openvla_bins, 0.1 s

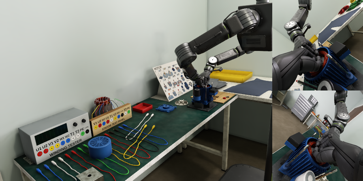R 494 -33 1602, -10 99 13, -68 3 -73, 0, tips 29 54 86, 18 36 54, 5 35 55, -8 31 49, -19 32 45. L 460 -17 1569, 22 86 45, -64 48 -60, 0, tips 29 -55 85, 18 -35 54, 4 -34 56, -9 -32 50, -18 -31 46. Base. Camera 627, -8 -95 -29

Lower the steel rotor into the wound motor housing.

129 115 126 128 128 128 0 127 129 127 128 128 128 128 129 128 128 128 128 128 128 128 128 128 128 128 128 128 0 127 129 129 128 128 128 128 128 127 128 128 128 128 128 128 128 128 128
